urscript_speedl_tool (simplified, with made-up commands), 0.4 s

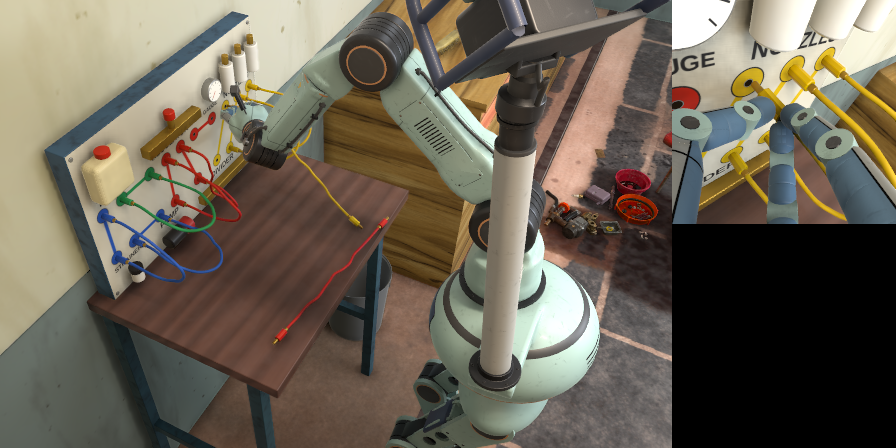R -215 879 1283, -31 26 91, 94 23 25, 7, tips 0 -16 146, 2 5 151, -13 5 152. Base. Camera 1948, 0 70 72, 100 -1 0

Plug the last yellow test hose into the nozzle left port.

speedl(in_tool([-0.002, -0.013, 0.005, 0.00, 0.00, 0.00]), a=5)
rq_move(248)
set_thumb([0.000, 0.000, 0.000])
set_index([0.001, 0.000, 0.002])
set_middle([0.000, 0.000, 0.000])
set_base([0.000, 0.000, 0.000])
